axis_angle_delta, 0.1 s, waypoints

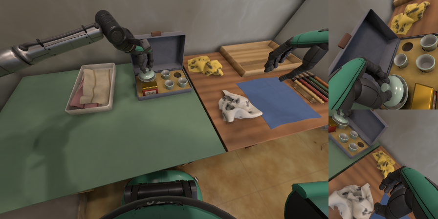R 433 -373 207, 0 0 -100, 93 37 0, 30, tips 15 24 124, 21 69 126, 4 70 125, -13 70 121, -28 72 109. L 613 41 97, 1 -1 -100, -82 57 -2, 13, tips 16 -30 124, 24 -57 126, 6 -59 125, -10 -43 56, -22 -42 51. Base. Head -4 44. Camera 180 -6 425, 53 -5 -84, -7 -100 2

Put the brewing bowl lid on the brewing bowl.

right position: 0.0 0.0 0.0; rotation: -0.71 -0.67 0.22 0.3; gripper: 3.0; thumb: 0.0 -0.1 0.1; index: 0.0 0.0 0.0; middle: 0.1 0.1 0.0; little: 0.0 0.0 0.0
left position: 0.0 0.0 -1.1; rotation: -0.14 -0.28 0.95 0.3; gripper: 0.0; thumb: 0.1 -1.1 -0.3; index: 0.0 0.3 -0.1; middle: 0.0 0.6 -0.2; ring: -0.1 0.1 0.1; little: 0.1 0.1 0.1
base: 0.0 0.0 0.0
head: 0.2 -0.1
